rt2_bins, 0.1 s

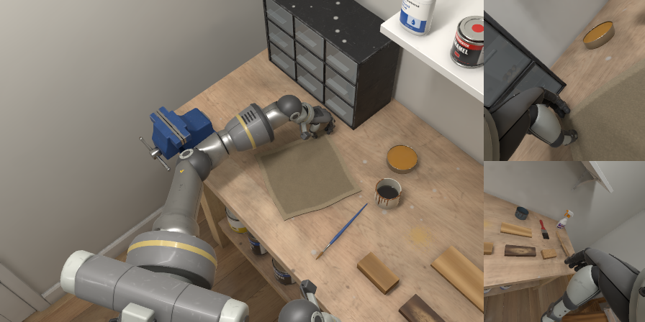R 535 18 338, 0 0 -100, 100 0 0, 81, tips 13 -10 103, 18 89 104, 3 90 105, -11 90 102, -24 88 86. L 449 736 14, 0 1 -100, -84 -54 -1, 28, tips 12 -19 105, 20 -59 105, 5 -60 105, -9 -34 56, -18 -33 50. Camera 475 -273 1444, -15 53 -84, 99 11 -11

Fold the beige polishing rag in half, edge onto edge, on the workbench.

0 128 128 128 128 128 128 0 128 128 128 128 128 128 128 128 128 128 128 128 128 128 128 127 127 128 128 128 128 192 128 128 128 128 129 128 128 129 128 128 128 128 128 128 128
